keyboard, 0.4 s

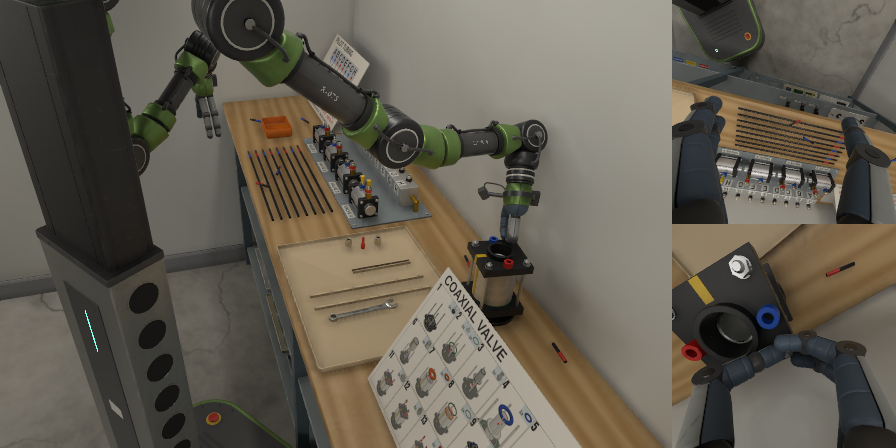R 403 751 1074, 0 100 0, 20 0 98, 0, tips 0 -7 129, 12 0 127, -12 14 131. L -361 644 1492, 0 100 0, -44 0 90, 126, tips 0 75 145, 12 -74 147, -12 -74 147. Base. Camera 1780, 0 55 83, 100 -1 0

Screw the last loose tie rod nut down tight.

R> r1 s4 q21 z7 thumb 0 -10 4 index 0 10 2 middle 0 10 3
